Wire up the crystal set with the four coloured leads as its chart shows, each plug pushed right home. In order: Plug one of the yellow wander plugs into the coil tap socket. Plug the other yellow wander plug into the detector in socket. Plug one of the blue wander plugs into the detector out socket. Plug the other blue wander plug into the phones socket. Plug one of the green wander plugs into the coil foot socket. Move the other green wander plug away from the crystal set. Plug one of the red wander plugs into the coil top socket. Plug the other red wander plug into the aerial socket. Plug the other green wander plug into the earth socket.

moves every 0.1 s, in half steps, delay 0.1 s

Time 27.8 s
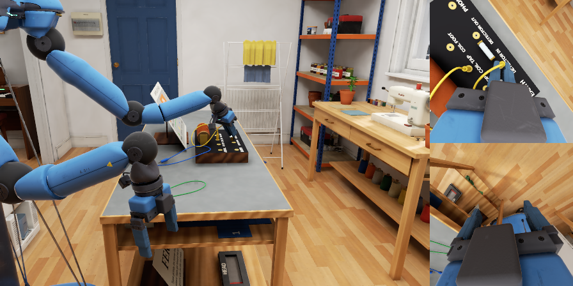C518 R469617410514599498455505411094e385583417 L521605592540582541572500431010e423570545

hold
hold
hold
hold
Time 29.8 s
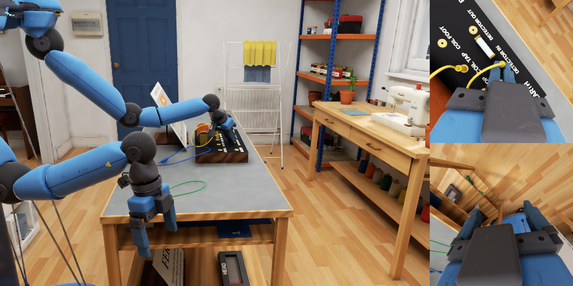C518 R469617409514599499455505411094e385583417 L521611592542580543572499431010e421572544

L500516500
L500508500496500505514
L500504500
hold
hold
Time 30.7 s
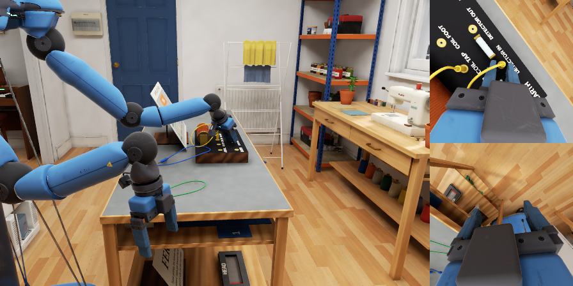C518 R469617410514599498455505411094e385583417 L521612592541582541572499431024e421572545

hold
hold
L501498498
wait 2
L498498499
hold
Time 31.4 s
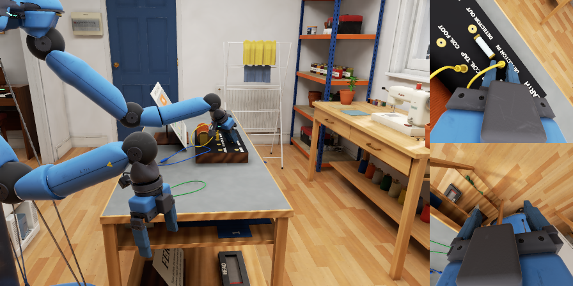C518 R469617410514599498455505411094e385583417 L521612592541582541572499431024e421572545

L498496499
L493482494
L485462486
L478438475
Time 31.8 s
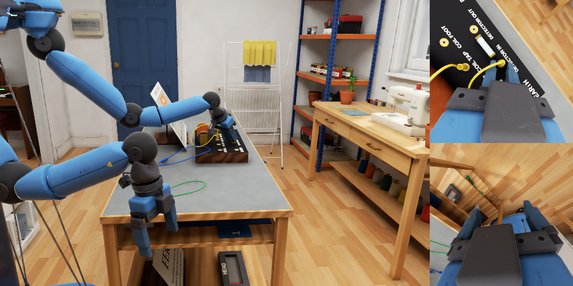C518 R469617410514599498455505411094e385583417 L520607591541582541572499431024e420573544

L473424472
L475434477
L483458485
L493480494
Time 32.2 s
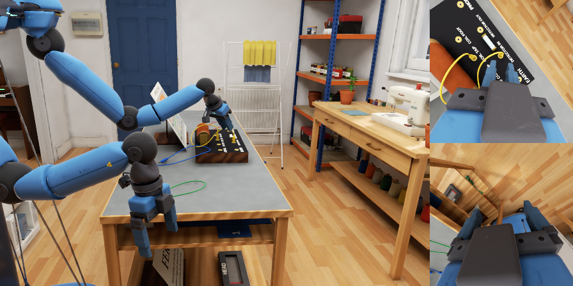C518 R469617410514599498455505411094e385583417 L515594586541581541572498431024e419575542

hold
L500500500
hold
hold
R502484494499502496500 L499490483500502500500
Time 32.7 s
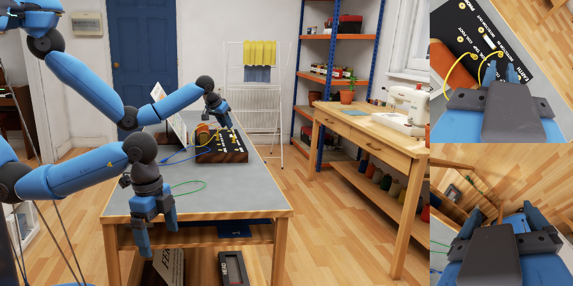C518 R469617410514599498455505411094e385583417 L514593585541582541572499431024e419575542

R506466487498502491500 L498480464499506498500
R508440479496504484500 L494464438498510493500
R508418471496506478500 L492452417498512491500
R507406467497506474500 L489446406496514491500
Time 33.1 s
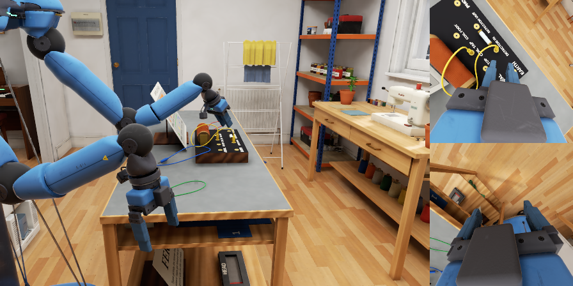C518 R470610407521598496453507412094e384583416 L514589578544581539569496428024e418576539

R506404464495506474500 L486446403496516493500
R507404467495506474500 L485446405496516491500
R507402469495506472500 L485446406496514491500
R507402469495506472500 L485446405496514491500
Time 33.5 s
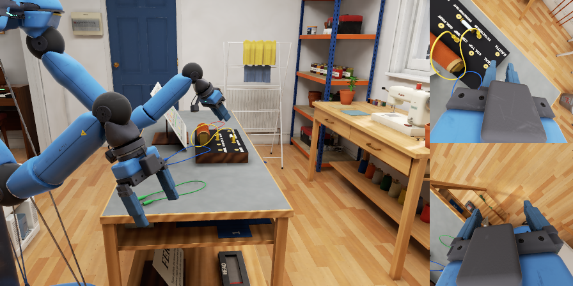C518 R472586399542590491451514414094e385582413 L510575554555578530559489420024e415579530

R507402467497506474500 L483444404496516491500
R507404467497506474500 L483444404498516491500
R505404468497506474500 L486444403498514491500
R504416472496506476500 L485444405497514489500
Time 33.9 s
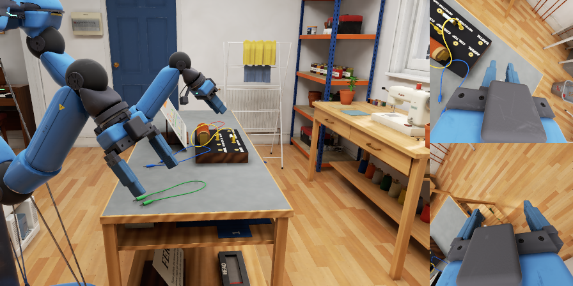C518 R473564392559579486451522416094e389579409 L506563533563574522548484414024e416579522

R502430478497504481500 L485446406497516489500
R500450485497502487500 L484452417498514491500
R498468491498502491500 L486460430498512493500
R499486496 L489472451497508495500
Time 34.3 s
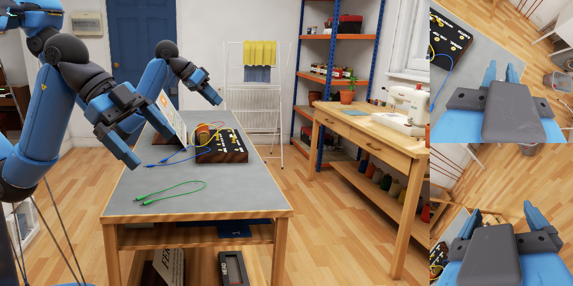C518 R474551387569571483452527416094e392576407 L503552513571569514538479410024e417577514

L493482471499506498500
L497492487
hold
hold
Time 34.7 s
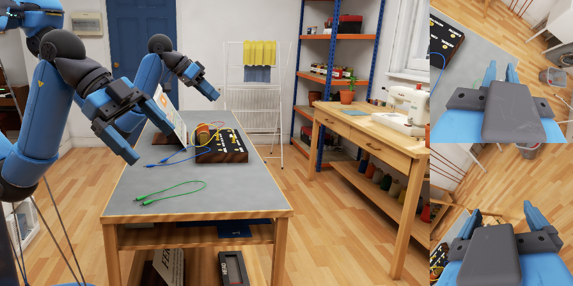C518 R474550387569570483452527417094e392576407 L501549508572568511534478409024e418576512

hold
hold
B500497504
B500488517
B500476534
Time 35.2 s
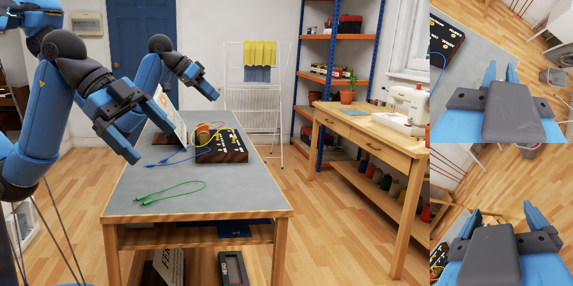C518 R475550389570570484454527415094e393576406 L500549510572568512536478409024e416576512

L497496495501500498500 B500466548
B500460557
B501457562
B501457562
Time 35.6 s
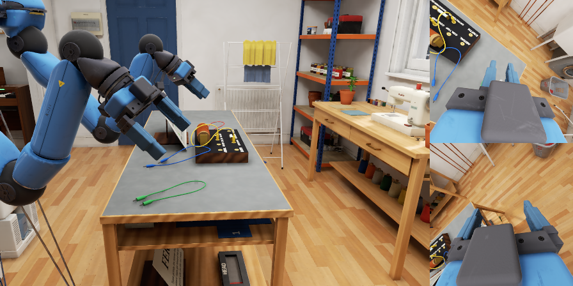C518 R483550396571570494466527410094e398576403 L490548520570568522549478415024e409576510

B501462555
B500472542
B500483526
B500493511
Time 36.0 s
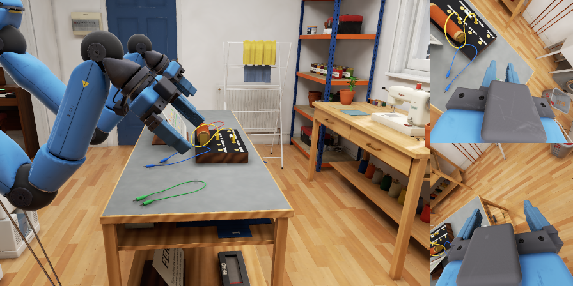C518 R491550405571570505480527406094e406576399 L480548528566568533561478424024e399576507

B500497506
B500494510
L500500500 B500489517
B500484523
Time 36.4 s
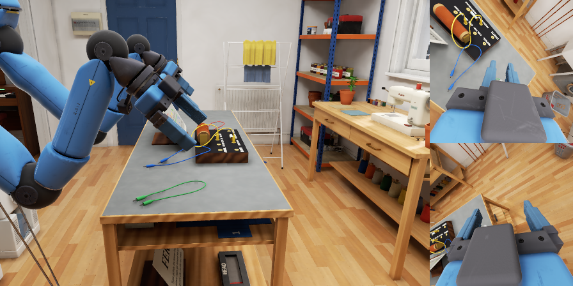C518 R492549409571570507483527405094e408576399 L477549532565568534563477426024e397576506

B500480529
B501476536
B501472542
B501469548
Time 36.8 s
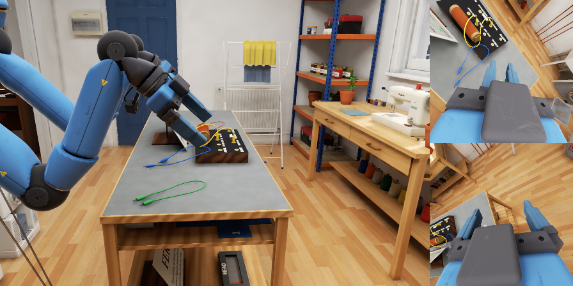C518 R496550415570570514493527404094e413576399 L469548536561568541570478432024e393576504

B501466554
B502462559
B502459563
B503457567
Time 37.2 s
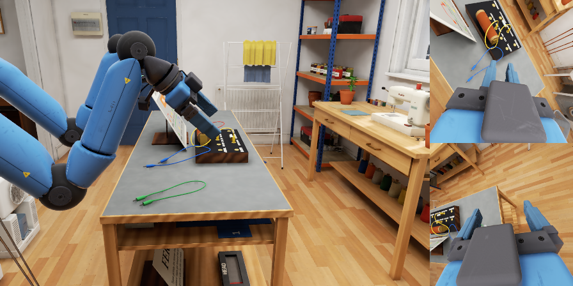C518 R502550432566570528512527404094e425576399 L452549545552568552582477447024e382576498

B503454570
B503452574
B503450577
B503449579
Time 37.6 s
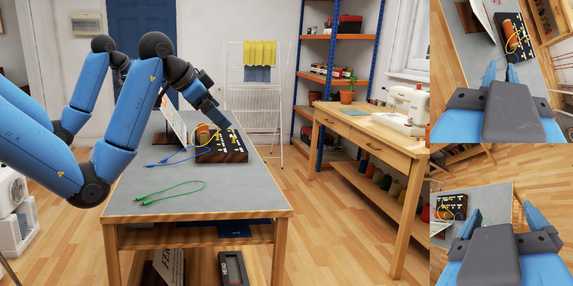C518 R505550449559570540530527409094e434576401 L433549550541568561591478465024e376576492

B504448581
B504447582
B504447583
B504447583
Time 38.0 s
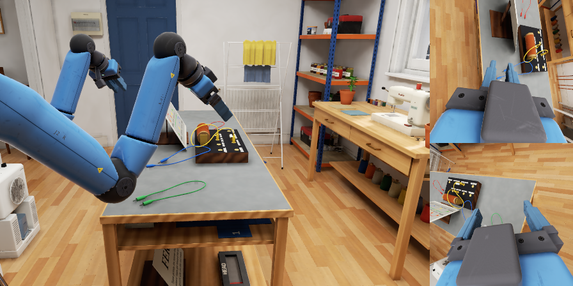C518 R502550474545570555555527421094e449576409 L405549551522568570597478491024e366576477

B504447582
B503447582
B503448580
B503450578
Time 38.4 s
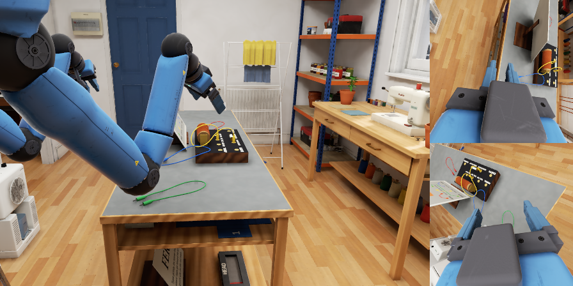C518 R496550493532570564571527435094e457576416 L384549546506568573597478513024e362576467

B503451576
B503453572
B503455569
B502458565
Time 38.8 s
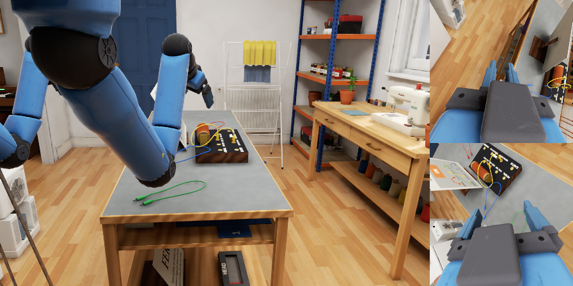C518 R483550511515570570585527455094e466576429 L362549535487568572590478537024e361576451

B502461560
B502464556
B501468551
B501471545
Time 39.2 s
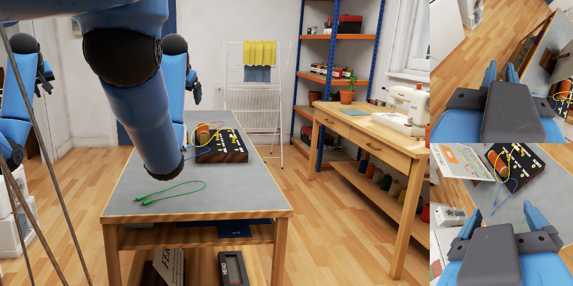C518 R472550522502570571592527471094e470576438 L348549524474568569582478552024e362576441

B501475539
B501478533
B500482527
B500487521
